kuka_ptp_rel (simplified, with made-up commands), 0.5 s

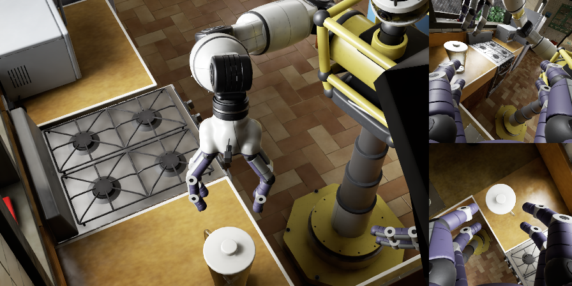R joints 105 -3 -57 58 -99 104 -78, 793 123 377, 24 28 -93, 75 -66 0, 114, tips 29 -70 234, 29 70 235, -29 70 235, -29 -70 235. L joints 8 74 34 124 -40 70 -101, 464 388 388, 29 -91 -29, -88 -37 28, 202, tips 29 117 235, 29 -117 234, -29 -117 234, -29 117 234. Torso joints 554. Camera 1277 751 1584, -36 -51 -78, -79 61 -3

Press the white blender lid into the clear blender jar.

END
